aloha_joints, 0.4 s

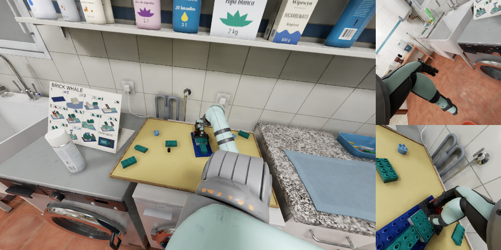R joints -10 32 60 106 69 -108 34, 217 -659 927, -4 3 -100, 72 -69 -5, 24, tips 12 21 105, 20 57 105, 6 58 106. L joints 76 54 -53 106 90 -105 96, 540 150 1094, 0 0 -100, -100 0 0, 81, tips 13 10 103, 18 -89 104, 3 -90 105. Torso joints 290. Base. Head -66 36. Camera 68 -78 1432, 28 -74 -61, -91 -41 7
[1.329, 0.949, -0.923, 1.851, 1.563, -1.831, 1.682, 1.00, 0.013, 0.010, 0.103, 0.018, -0.089, 0.104, 0.003, -0.090, 0.105, -0.182, 0.559, 1.048, 1.857, 1.208, -1.882, 0.597, 0.30, 0.012, 0.021, 0.105, 0.020, 0.057, 0.105, 0.006, 0.058, 0.106, 0.290, 0.000, 0.000, 0.000, -1.150, 0.629]

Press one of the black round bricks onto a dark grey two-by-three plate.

[1.333, 0.949, -0.923, 1.852, 1.566, -1.834, 1.685, 1.00, 0.013, 0.010, 0.103, 0.018, -0.089, 0.104, 0.003, -0.090, 0.105, -0.184, 0.567, 1.043, 1.853, 1.220, -1.901, 0.610, 0.35, 0.012, 0.019, 0.105, 0.020, 0.060, 0.106, 0.006, 0.060, 0.105, 0.290, 0.000, 0.000, 0.000, -1.150, 0.629]
